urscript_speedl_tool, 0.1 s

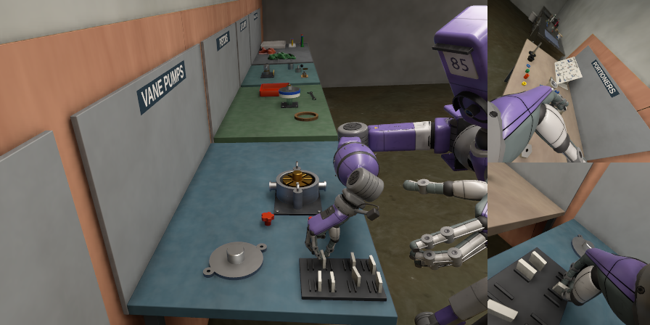R 173 650 799, 0 100 0, -100 0 -1, 4, tips 15 37 124, 24 55 126, 6 56 125, -10 40 62. L 226 300 443, -92 22 31, 25 -29 92, 96, tips 15 12 123, 21 -106 124, 4 -106 125, -13 -107 122. Base. Camera 698, -3 42 91, 100 6 0

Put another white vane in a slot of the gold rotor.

speedl(in_tool([-0.049, 0.007, -0.072, 0.01, 0.00, 0.18]), a=5) # right
rq_move(255) # right
set_thumb([0.000, 0.000, 0.000]) # right
set_index([0.000, 0.000, 0.000]) # right
set_middle([0.000, 0.000, 0.000]) # right
set_ring([0.000, 0.000, -0.017]) # right
speedl(in_tool([0.000, 0.000, 0.000, 0.00, 0.00, 0.00]), a=5) # left
rq_move(0) # left
set_thumb([0.000, 0.000, 0.000]) # left
set_index([0.000, 0.000, 0.000]) # left
set_middle([0.000, 0.000, 0.000]) # left
set_ring([0.000, 0.000, 0.000]) # left
set_base([0.000, 0.000, 0.00])
